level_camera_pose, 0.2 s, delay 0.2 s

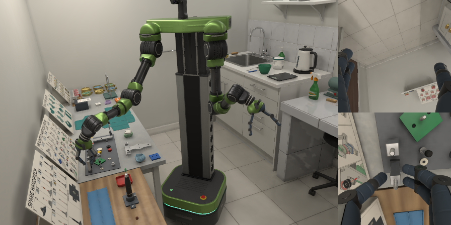R -522 831 1299, 0 100 0, 96 0 28, 24, tips 0 -21 146, 12 20 147, -12 20 147. L 436 675 1260, 24 79 -56, 95 -31 -2, 126, tips 0 75 145, 12 -74 147, -12 -74 147. Base. Camera 1705, -3 40 92, 100 8 0
R370708575500600500596500528024t500500500i500500500m500500500 L609669565524579444595469498126t500500500i500500500m500500500 B500500500

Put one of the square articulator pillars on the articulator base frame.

R370708575500600500596500528014t500506500i500495500m500495500
